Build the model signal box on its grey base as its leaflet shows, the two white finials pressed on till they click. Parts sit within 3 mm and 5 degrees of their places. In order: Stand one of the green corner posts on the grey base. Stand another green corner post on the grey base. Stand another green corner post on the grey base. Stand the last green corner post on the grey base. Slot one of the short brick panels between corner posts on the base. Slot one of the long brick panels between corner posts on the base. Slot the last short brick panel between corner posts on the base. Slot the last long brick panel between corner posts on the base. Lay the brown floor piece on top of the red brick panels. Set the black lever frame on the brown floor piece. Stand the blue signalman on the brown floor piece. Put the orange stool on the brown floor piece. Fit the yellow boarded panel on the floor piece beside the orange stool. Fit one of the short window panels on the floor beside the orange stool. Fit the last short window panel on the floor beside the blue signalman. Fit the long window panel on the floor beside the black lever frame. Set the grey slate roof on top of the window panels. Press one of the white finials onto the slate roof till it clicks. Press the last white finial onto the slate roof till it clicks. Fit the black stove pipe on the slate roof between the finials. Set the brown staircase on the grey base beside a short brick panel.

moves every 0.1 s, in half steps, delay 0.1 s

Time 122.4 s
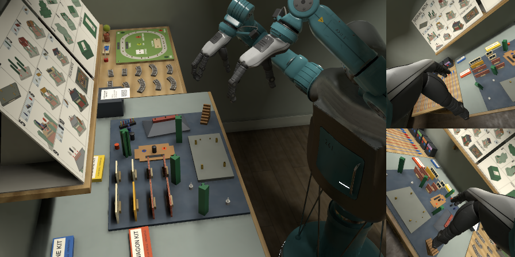C537 R515661545500600500410500456096t515488623i521606624m504606625e555655612 L534623456500600500590500544096t515512623i521394624m504394625e607615433

hold
R500496500 L502496501
R502484501e495494497 L504484502e491498500
R504470502e494484494 L504468502e486490504
R504458502499500502500e497470496 L504456502499500502500e491478509
R504450502e497462494 L504450502e494472520
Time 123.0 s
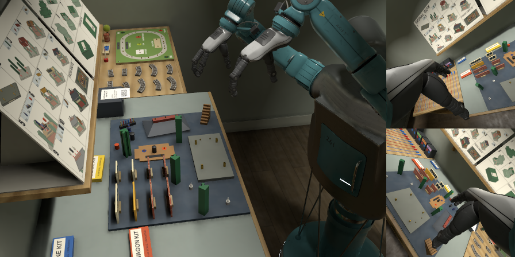C537 R515656545500600500410500456096t515488623i521606624m504606625e555653611 L534618456500600500590500544096t515512623i521394624m504394625e605614434

R502444501e495460488 L502444501e498468530
R500448500e495460488 L500448500e501466532
R500458500e499464493 L498458499e502466522
R500460500e500464496 L498462499e502466517
R498460499e500462496 L499460502e503464520
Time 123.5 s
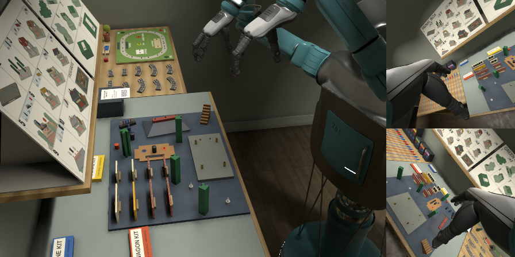C537 R516643546499600500410499456096t515488623i521606624m504606625e554643609 L535605456500600500590500544096t515512623i521394624m504394625e605605440

R498460499e501462494 L499458502e505464521
R500458500e499462493 L498456499e506462523
R500456500e499462493 L498456499e507460526
R498458499e499462493 L498458499e507460526
R498460499e497464492 L498460499e508460527
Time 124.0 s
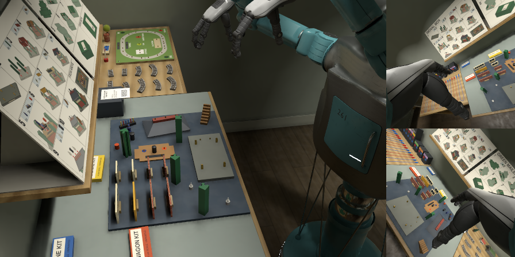C537 R515630545499600500410499456096t515488623i521606624m504606625e554631607 L535592457500600500590501544096t515512623i521394624m504394625e607593448

R498462499e496468491 L496464498e508460531
R498468499501500498500e496474491 L496468498e507464526
R496478498e497480494 L496476500500500500500e496476503
R496490498e497492494 L496490498e491488491
Re496502495 Le494498494
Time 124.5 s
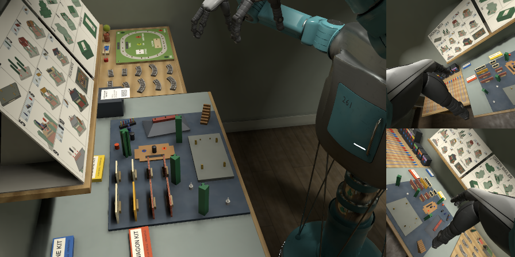C537 R515623545500600500410500456096t515488623i521606624m504606625e553625605 L534585456500600500590500543096t515512623i521394624m504394625e608586452

hold
L502498501500500500500
hold
L502498501
R500504496500498500500t500504501i500496501m500496500 L499504497500502500500t500496501i500504501m500504500
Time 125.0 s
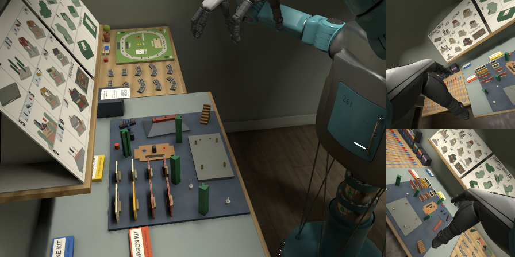C537 R515623545500600500410500456096t515488623i521606624m504606625e553626605 L534586456500600500590500544096t515512623i521394624m504394625e607586451

R498516487500494500500t500510501i500490501m500490500 L503520490500506500500t500490501i500510501m500510500
R496526478500490500500t500511501i500488501m500488500 L507536483500508500500t500489501i500512501m500512500e480538410
R495538466499484502500t500512500i500488500m500488500 L510552473500510500500t500488500i500512500m500512500e489546397
R493556453499478502500t500512500i500489500m500488500 L513574466500516500500t500488500i500511500m500512500e501554383
R490574443499472502500t500512500i500489500m500488500 L516594461502522501500t500488500i500511500m500512500e513564373
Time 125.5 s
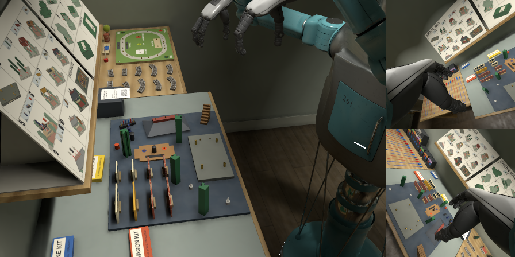C537 R514630540499600500415499448076t515501624i521591626m504593625e553628605 L535594452499600499593501538076t515499624i521409626m504407625e604593435

R488580433499470502500t500513500i500489500m500488500 L517604455500524500500t500487500i500511500m500512500e530560378
R489582431497470501500t500512500i500489500m500488500 L518606453500524500500t500488500i500511500m500512500e535560394
R490580434496468503500t500509500i500495500m500497500 L521604457502524501500t500491500i500505500m500503500
R490582434496468503500t500498500i500499500m500499500 L519604456502524501500t500502500i500501500m500501500
R490582434497468501500t500501500i500497500m500497500 L517604455500524500500t500499500i500503500m500503500
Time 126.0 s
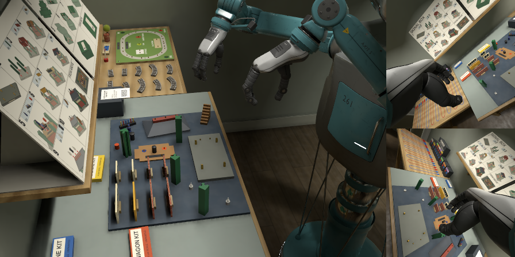C537 R511653520498600498435497424045t515518624i521577626m504579625e549639601 L540625439498600500599502515045t515482624i521423626m504421625e613615401

R490582434497470501500t501512498i500489498m500494499 L517604455500524500500t501487498i500510498m500506499
R489580435496470503500t500501500i500499500m500499500 L517602455501524503500t500499500i500501500m500501500
R490572443498472504500t500505500i500497500m500498500 L518602453501524503500t500495500i500504500m500502500
R493556453499478502500t499496501i500504501m500500501 L520604454500524500500t499504501i500497501m500500501
R494538468498486499500m500499500 L519604456500524500500i500499500m500501500
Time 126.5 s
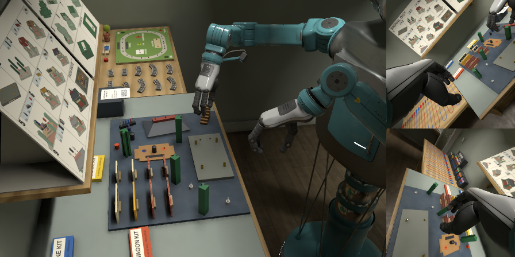C537 R508672505498600496455495411038t515521624i521573625m504575625e546647593 L544650428496600500600504495037t516479624i521428625m504425625e623632390

Rt500498500 L517604455502524501500
R499504497500498500500 L515594458501520503500
L513574466499516502500
L509550478500512500500
L504524488
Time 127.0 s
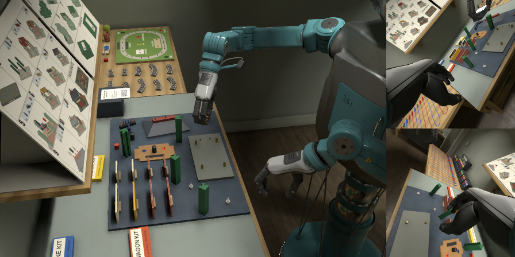C537 R508675502498600495459495409040t515519624i521574626m504574625e545649590 L549673418495600501597505477039t515480625i521426625m504426625e637647383

hold
hold
hold
B505497493
B516490477
B527481460
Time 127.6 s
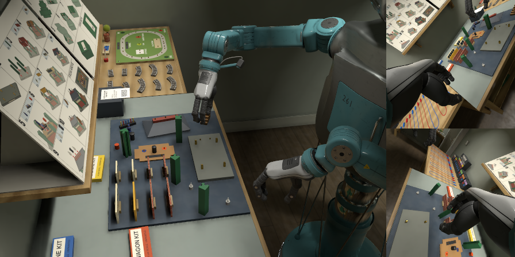C537 R505674507497600496456495410040t515519624i521574626m504574625e544649593 L544675420495600502596505472039t515480625i521426625m504426625e631648384

B536475447
B541471439
B542470438
B538473444
R502500501 B531479455
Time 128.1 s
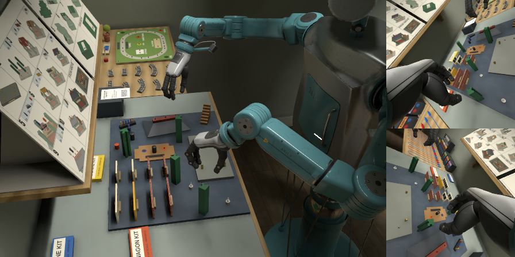C537 R482675542497600496439495421040t515519624i521574626m504574625e540649616 L503675449496600503589505454039t515480625i521426625m504426625e588648394

B520487470
B508495487
hold
hold
hold
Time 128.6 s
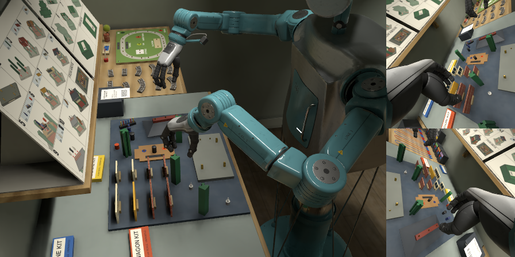C537 R477675556497600496433495426040t515519624i521574626m504574625e539649628 L490675462496600503585505447039t515480625i521426625m504426625e565648403

hold
hold
hold
L515506490
L529516479500502500500
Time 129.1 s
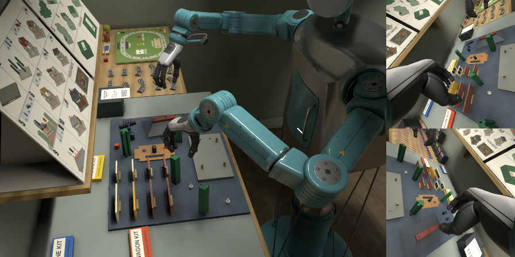C537 R477675556497600496433495426040t515519624i521574626m504574625e539649628 L491675462496600503585505447039t515480625i521426625m504426625e565648402

L545534467500504500500
L552548462
L552558462500504500500
L545562467
L530556477500502500500
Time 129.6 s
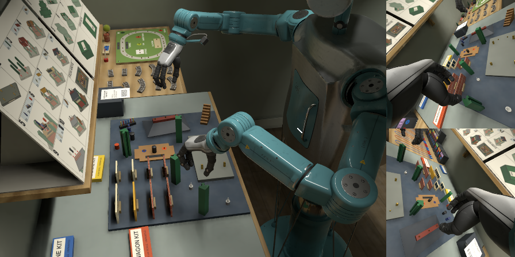C537 R477675556497600496433495426040t515519624i521574626m504574625e539649628 L502686453496600503583505445039t515480625i521426625m504426625e578651394

L515542490
L504522497
L500508500
hold
L500500500
hold
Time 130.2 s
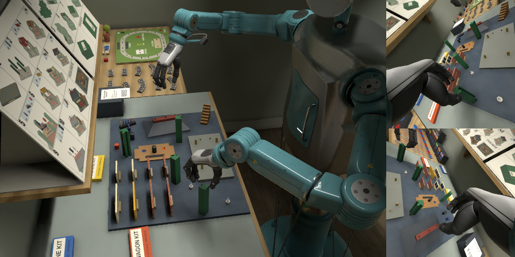C537 R477675556497600496433495426040t515519624i521574626m504574625e539649628 L505694451496600503583505445039t515480625i521426625m504426625e585653392

L500510500
L501528498
L501540498500498500500
L500540500
L502530501t500494500i500505500m500505500
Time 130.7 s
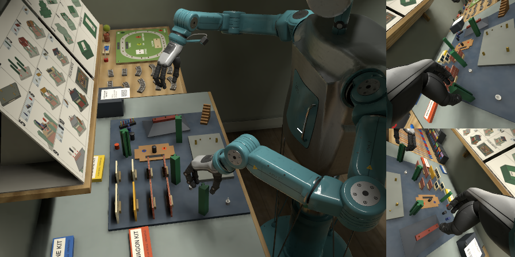C537 R477675556497600496433495426040t515519624i521574626m504574625e539649628 L505701450496600503584505445039t515480625i521426625m504426625e585656393

L502518501
L500508500t500494500m500505500
Lt500495500i500505500m500505500
Lt500495500i500505500m500505500
Lt500495500i500505500m500505500
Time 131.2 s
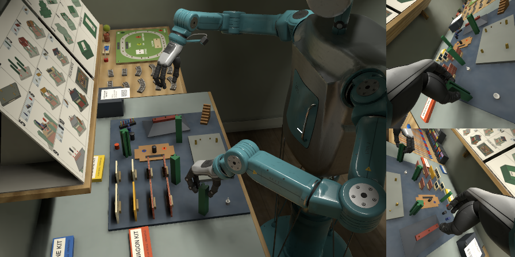C537 R477675556497600496433495426040t515519624i521574626m504574625e539649628 L506703451496600503584505445024t515472625i521433625m504433625e586657393

Lt500495500i500505500m500505500
Lt500497500i500505500m500505500
Lt500496499i500502500m500501500
Lt500489496i500504498m500502498
Lt501483494i500508497m500503498
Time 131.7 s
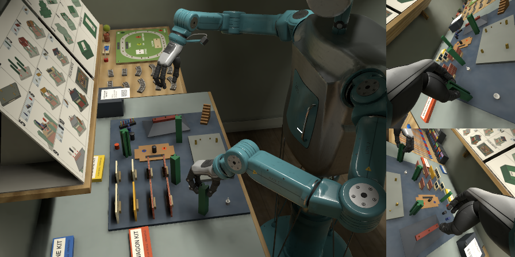C537 R477675556497600496433495426040t515519624i521574626m504574625e539649628 L506703451496600503584505445019t515470625i521436626m504436626e586657393

Li499509497m500505498
L501490503500498500500i499510497m500506498
L504472509500496500500
L512462529500488500500
L520462556500476500500
